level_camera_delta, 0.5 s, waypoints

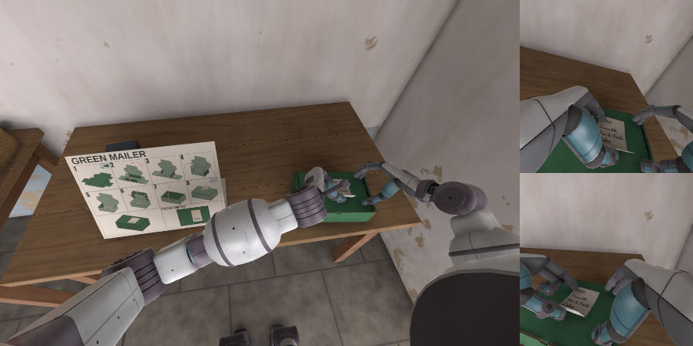R 352 637 386, -53 84 8, -1 -11 99, 80, tips 22 8 153, 29 108 155, 5 108 154. L 253 632 378, 73 68 11, 28 -15 -95, 39, tips 20 -17 153, 21 -100 155, 9 -54 92. Base. Camera 743, 0 82 57, 100 0 0

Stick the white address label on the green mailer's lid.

R500505500498500500501t500500500i500500500m499501501 L500500504502500500508t502507500i500499500m499499500 B500500500
